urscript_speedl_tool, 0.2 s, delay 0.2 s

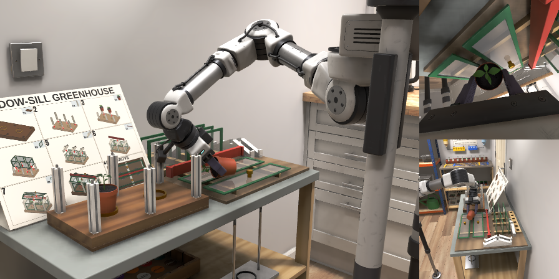R 19 378 1212, 57 69 44, -44 -20 88, 56. Base. Camera 446, 0 25 97, 100 -1 0

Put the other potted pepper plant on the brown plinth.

speedl(in_tool([-0.051, 0.016, -0.047, -0.02, -0.02, 0.01]), a=5)
rq_move(148)
set_base([0.000, 0.000, 0.00])
